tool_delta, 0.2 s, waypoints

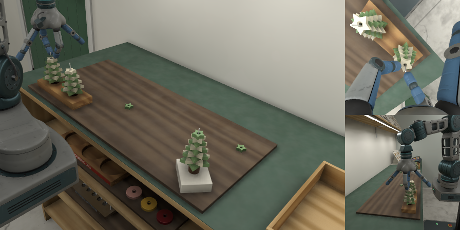R -393 485 1113, 0 100 0, -73 0 68, 15, tips 0 -17 157, 120 0 142, 0 17 157, -120 0 142. Base. Camera 639, 3 54 84, 100 -6 0

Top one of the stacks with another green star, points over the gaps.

R494486480500500501502t500499501i504500496m500501500r496500496 B500500500
